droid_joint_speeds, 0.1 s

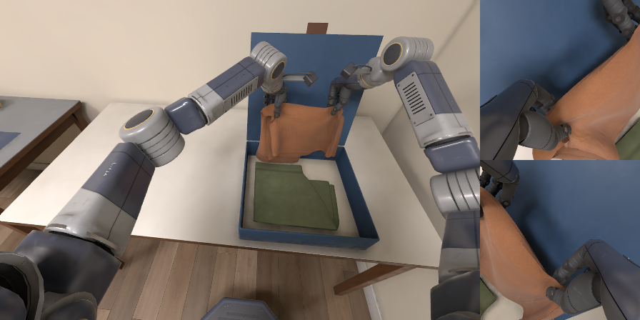R joints 32 82 -52 54 65 -77 -6, 691 -248 1076, 0 3 -100, 94 33 1, 2, tips 19 33 124, 21 50 126, 8 49 125, -13 47 121, -28 87 110. L joints -6 89 -69 40 58 -67 29, 690 -74 1052, 0 -5 -100, -96 29 -2, 3, tips 17 -38 124, 21 -56 126, 5 -55 126, -13 -51 123, -28 -50 109. Torso joints 584. Base. Head 5 48. Camera 115 5 1443, 66 6 -75, 9 -100 0

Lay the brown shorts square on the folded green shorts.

[0.16, -0.15, -0.03, 0.35, -0.04, -0.05, 0.13, 1.00, 0.000, 0.000, 0.000, 0.000, 0.000, 0.000, 0.000, 0.000, 0.000, 0.000, 0.000, 0.000, 0.000, 0.000, 0.000, 0.17, -0.01, -0.27, 0.37, 0.12, 0.01, 0.27, 1.00, 0.000, 0.000, 0.000, 0.000, 0.000, 0.000, 0.000, 0.000, 0.000, 0.000, 0.000, 0.000, 0.000, 0.000, 0.000, -0.004, 0.000, 0.000, 0.00, 0.00, 0.00]
